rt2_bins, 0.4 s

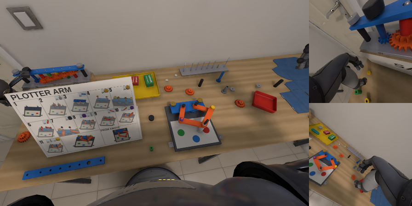R 300 -420 1188, 0 0 -100, 100 7 0, 30, tips 16 24 124, 24 69 126, 7 70 125, -10 40 66, -22 39 59. L 562 588 860, 0 0 -100, -59 -81 0, 32, tips 15 -23 125, 24 -71 126, 6 -70 125, -10 -40 66, -21 -39 59. Base. Camera 121 -10 1393, 55 -8 -83, -14 -99 0

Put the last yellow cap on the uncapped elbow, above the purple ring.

0 128 128 128 128 128 128 175 128 128 128 128 128 128 128 128 128 128 128 128 128 128 128 133 128 114 128 128 128 170 128 128 128 128 128 128 128 128 128 128 128 128 128 128 128 128 128 128
